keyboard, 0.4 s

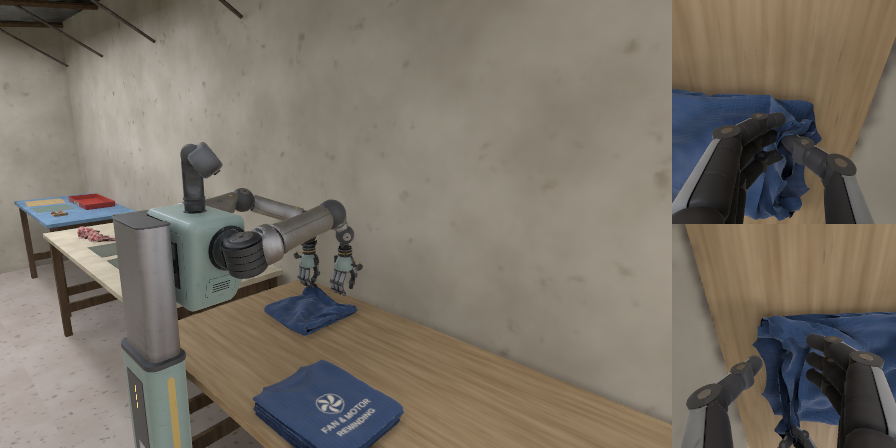R 46 686 1635, 2 100 2, -69 3 -73, 50, tips 0 -34 145, 23 34 146, 0 33 147, -23 33 146. L -110 726 1781, 3 100 2, 70 -4 71, 3, tips 0 7 142, 23 -8 144, 0 -14 146, -23 -6 144. Base. Camera 804, 0 24 97, 100 -1 0

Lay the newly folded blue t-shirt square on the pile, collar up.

L> a19 r6 s17 k1 j1 x3 index 0 1 0 middle 0 1 0
